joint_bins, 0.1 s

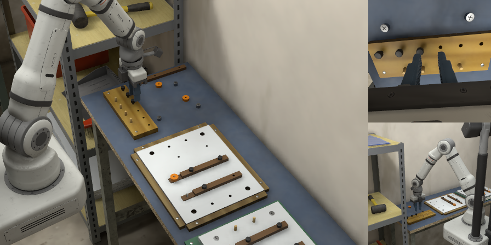R joints -22 28 120 -1 32 27, 475 167 72, 0 -1 -100, -8 -100 1, 26. Torso joints 544. Base. Camera -238 -1203 1344, 41 62 -67, 83 -55 0

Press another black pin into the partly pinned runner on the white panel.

126 129 127 128 128 130 60 128 128 128 128
